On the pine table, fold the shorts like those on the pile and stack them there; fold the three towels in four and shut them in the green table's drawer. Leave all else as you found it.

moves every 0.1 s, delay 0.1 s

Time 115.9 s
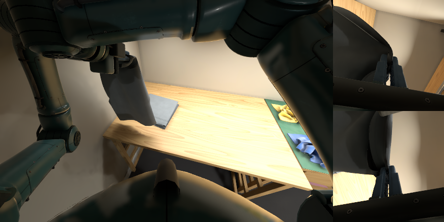C545 R468535347517547587509412546004e534504300 L439535368517547586509412547008e417579297 E500545

hold
hold
hold
B492502500
B478507500
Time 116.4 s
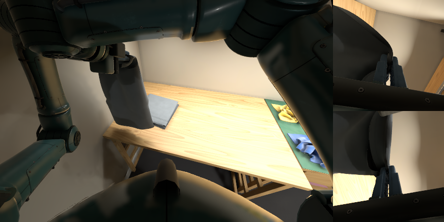C546 R468535347517547587509412546004e533504299 L439535368517547586509412547008e417579295 E500545

B463511500
B453514500
B449515499
B451515499
B457513500
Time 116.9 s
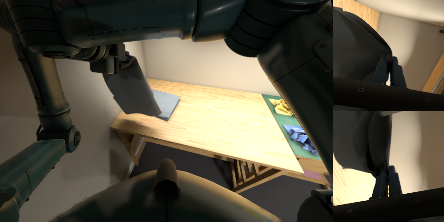C545 R468535347517547587509412546004e533504297 L439534368517547587509412546008e417579294 E500545

B468509500
B483505500
hold
hold
hold
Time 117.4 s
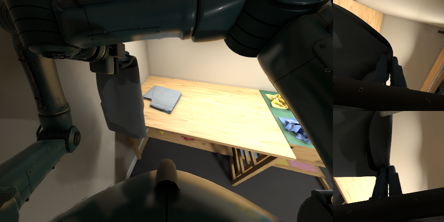C545 R468535347517547587509412546004e534504300 L439535368517547586509412546008e417579297 E500545

hold
hold
hold
hold
L500500500
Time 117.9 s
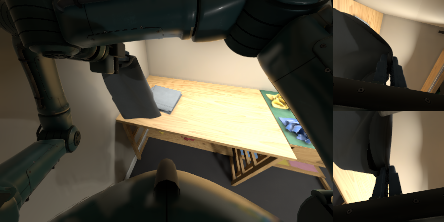C545 R468535347517547587509412546004e534504300 L439535368517547586509412547008e417579296 E500545

hold
hold
R500500500
hold
hold
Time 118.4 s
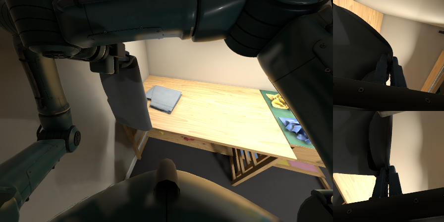C545 R468535347517547587509412546004e534504300 L439535368517547586509412547008e417579297 E500545

hold
R500505500 L499505499
R500512500 L499511499
R500519500 L500518500
R500523500 L500523500500500500500
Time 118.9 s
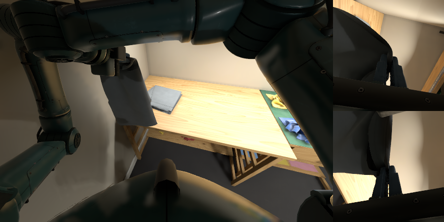C545 R468538347517547587509412546004e533506301 L439538368517547587509412546008e417582294 E500545

R501526500 L500526500
R501526500 L500526500
R501525500 L501525500e503519484
R501525500 L501525500e504518484
R502525500 L502525501e503516484
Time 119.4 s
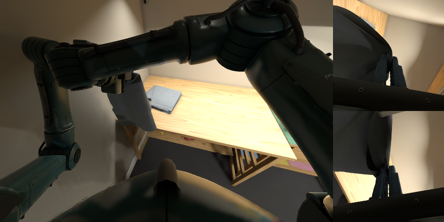C545 R468552347517547587509412546004e533513304 L439552368517547586509412547008e417593285 E500545

R503524501 L503525502e503515485
R506522505500501500500 L506522505500501500500
R510518510500502500500 L509518509
R513511515500502500500 L512512515501502500500
R514507518500502500500e509500503 L514507519501502500500
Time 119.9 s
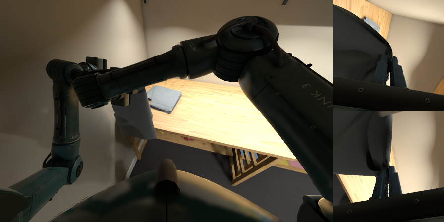C545 R471564350518547587510412546004e535519306 L442564372518548586510412547008e419598280 E500545

R514504520500502500500 L514503520500502500500
R515502520 L514502520
R515501520500501499500 L514501521501501500500
R515501521500501499500 L514501521
R514501521500501500500 L513501521500501500500e513493512
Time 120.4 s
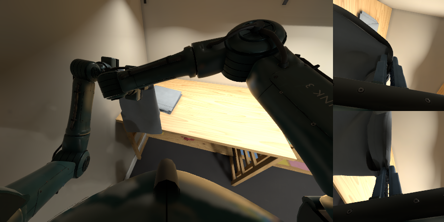C545 R479566362521547586511412545004e540520308 L450566383521547586512412546008e424594287 E500545

R514501521500501500500 L513500521
R515500521500501500500 L513500520501501500500
R514499520500502500500 L513500519
R510499514 L510499515
R507500509 L506499509500500499500
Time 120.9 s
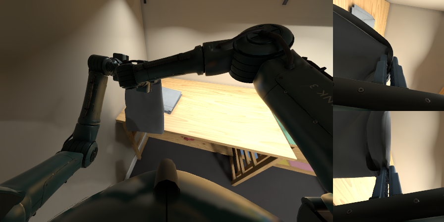C545 R487567373523547585513412545004e545521309 L458567395523547585513412545008e430589293 E500545

L502499504
L500500501
R500499499
L500500500500500500500
L500499500
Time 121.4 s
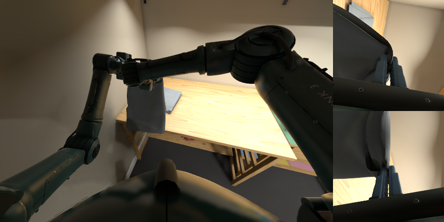C545 R488567375523547585512412545004e546521309 L459567396523547585512412545008e431589293 E500545

hold
hold
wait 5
B501500500
B505499500
R500500500 B514496500
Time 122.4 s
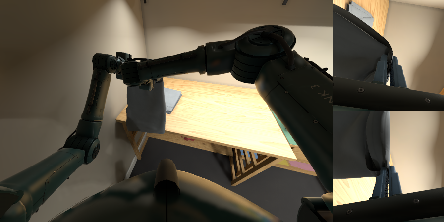C545 R488566375523547585512412545004e546521310 L459566396523547585512412545008e431589294 E500545

B525492500
B536489500
B545487500
B552486500
B557484500
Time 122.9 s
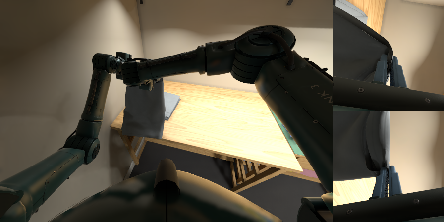C545 R488566375523547585512412545004e546521310 L459566396523547585512412545008e431589294 E500545

B560483500
B561483500
B559483500
B555484500
B549486500
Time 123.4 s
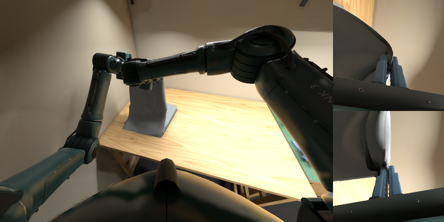C546 R488567375523547585513412545004e546521309 L459567396523547585512412546008e431589293 E500545

B542488499
B533491499
B522494500
B511497500
hold
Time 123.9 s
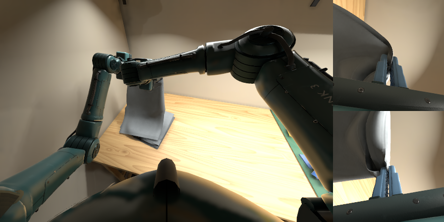C546 R488567375523547585513412546004e546521309 L459567396523547585512412546008e431589293 E500545

hold
hold
hold
hold
hold
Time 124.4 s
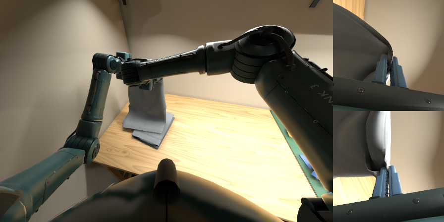C545 R488567375523547585512412545004e546521309 L459567396523547585512412545008e431589293 E500545

hold
hold
hold
hold
hold
